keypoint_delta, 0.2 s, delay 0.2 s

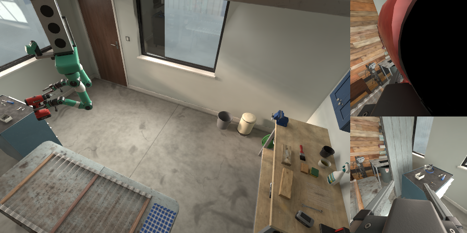R -1405 1249 1586, -86 31 -40, -42 0 91, 80. L -1287 1189 1265, -94 20 -29, -28 10 96, 36. Base. Camera 2569, 2 70 71, 100 -3 0

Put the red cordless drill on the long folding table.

R500500499 L500496499510499466490507536 B526470487
